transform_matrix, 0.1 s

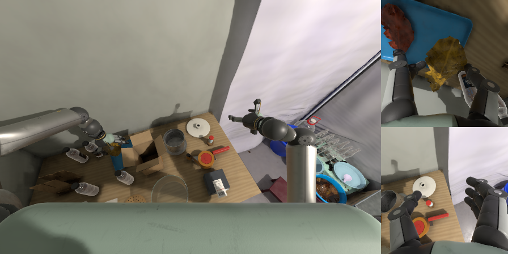R 560 -265 340, 78 12 -61, 14 -99 -1, 91, tips 0 -58 145, 23 50 146, 0 51 146, -23 51 146. L 480 485 121, 0 2 -100, -70 71 2, 77, tips 0 50 145, 23 -84 143, 0 -46 146, -23 -81 144. Base. Head 0 54. Camera 127 2 849, 58 0 -82, 0 -100 0
right matrix: 0.604 0.141 0.784 0.560 0.078 -0.990 0.118 -0.265 0.793 -0.010 -0.609 0.340; gripper: 0.091; thumb: 0.000 -0.058 0.145; index: 0.023 0.050 0.146; middle: 0.000 0.051 0.146; ring: -0.023 0.051 0.146
left matrix: -0.713 -0.701 -0.003 0.480 -0.701 0.713 0.023 0.485 -0.014 0.018 -1.000 0.121; gripper: 0.077; thumb: 0.000 0.050 0.145; index: 0.023 -0.084 0.143; middle: 0.000 -0.046 0.146; ring: -0.023 -0.081 0.144
base: 0.000 0.000 0.000
head: 0.000 0.951

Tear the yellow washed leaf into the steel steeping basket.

right matrix: 0.604 0.141 0.784 0.560 0.077 -0.990 0.118 -0.265 0.793 -0.011 -0.609 0.340; gripper: 0.075; thumb: 0.000 -0.051 0.144; index: 0.023 0.040 0.146; middle: 0.000 0.040 0.146; ring: -0.023 0.040 0.146
left matrix: -0.773 -0.633 0.045 0.496 -0.633 0.774 -0.006 0.484 -0.031 -0.033 -0.999 0.173; gripper: 0.063; thumb: 0.000 0.031 0.144; index: 0.023 -0.087 0.141; middle: 0.000 -0.018 0.143
